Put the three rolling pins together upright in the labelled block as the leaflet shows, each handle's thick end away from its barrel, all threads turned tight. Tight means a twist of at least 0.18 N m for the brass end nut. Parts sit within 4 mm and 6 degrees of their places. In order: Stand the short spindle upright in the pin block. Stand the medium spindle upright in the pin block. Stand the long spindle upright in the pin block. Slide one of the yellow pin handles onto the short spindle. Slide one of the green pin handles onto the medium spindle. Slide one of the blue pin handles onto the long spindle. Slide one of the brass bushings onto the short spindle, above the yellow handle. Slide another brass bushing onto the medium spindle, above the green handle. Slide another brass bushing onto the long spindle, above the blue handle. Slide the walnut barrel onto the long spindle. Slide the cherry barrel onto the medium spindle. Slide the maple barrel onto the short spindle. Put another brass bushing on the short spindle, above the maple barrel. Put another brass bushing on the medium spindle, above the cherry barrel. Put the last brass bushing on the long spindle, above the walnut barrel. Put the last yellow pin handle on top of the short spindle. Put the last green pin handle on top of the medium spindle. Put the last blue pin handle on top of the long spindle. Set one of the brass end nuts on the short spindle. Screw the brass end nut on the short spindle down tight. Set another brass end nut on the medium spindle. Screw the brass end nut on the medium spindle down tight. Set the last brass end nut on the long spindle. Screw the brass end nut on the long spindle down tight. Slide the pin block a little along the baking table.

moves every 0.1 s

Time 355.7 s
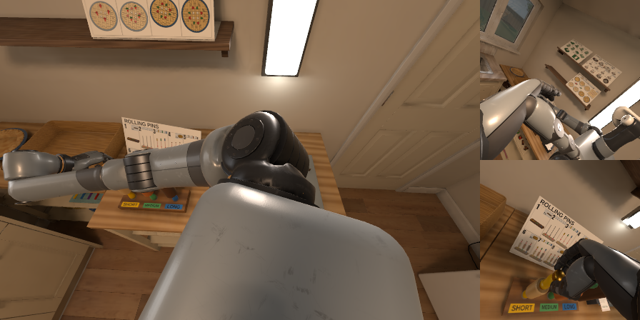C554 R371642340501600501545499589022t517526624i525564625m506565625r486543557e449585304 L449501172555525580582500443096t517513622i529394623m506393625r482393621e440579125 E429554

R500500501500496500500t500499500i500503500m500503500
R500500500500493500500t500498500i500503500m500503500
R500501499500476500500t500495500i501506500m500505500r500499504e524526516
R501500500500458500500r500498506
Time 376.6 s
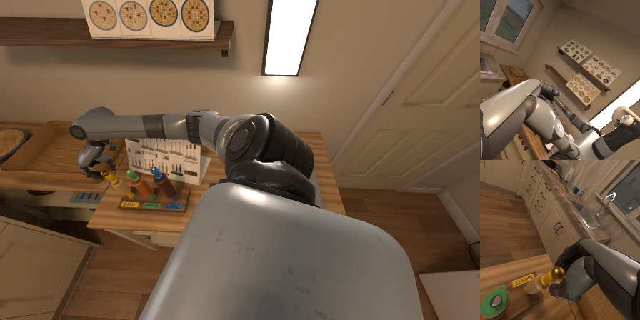C554 R371643340501600502422502437033t516522623i526571625m506571625r487540567e474585339 L449501172555525580582500443096t517513622i529394623m506393625r482393621e440579124 E429554

R498498499499468500500
R499498500500472500500
R500498500500479500500
R500499499
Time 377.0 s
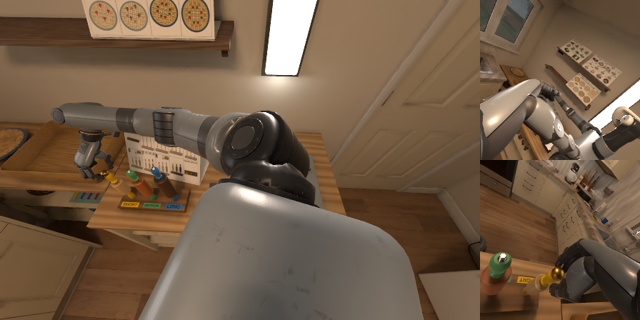C554 R371642340500600501455501411033t516522623i526571625m506571625r487540567e458576330 L449501172555525580582500443096t517513622i529394623m506393625r482393621e440579124 E429554

hold
R501500501500500499500
hold
hold
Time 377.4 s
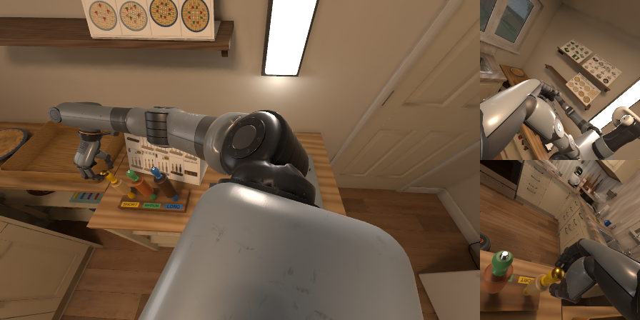C554 R371642340501600501456501410033t516522623i526571625m506571625r487540567e456575329 L449501172555525580582500443096t517513622i529394623m506393625r482393621e440579124 E429554

hold
hold
hold
R500500499500501500500t500504500i499494500m500495500
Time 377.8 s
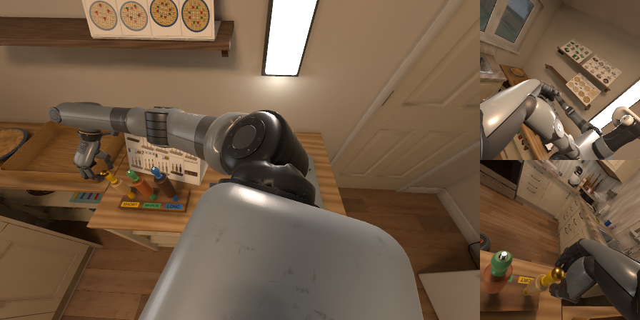C554 R371642340501600501456501410033t516522623i526571625m506571625r487540567e457575329 L449501172555525580582500443096t517513622i529394623m506393625r482393621e440579124 E429554

R500500499500502500500t500510500
R500500499500503500500t500504501i499494500m500495500
R500499499500504500500t500504501i500495500m500495500
R501500500500506500500t501508498i499493498m500495498r500500499
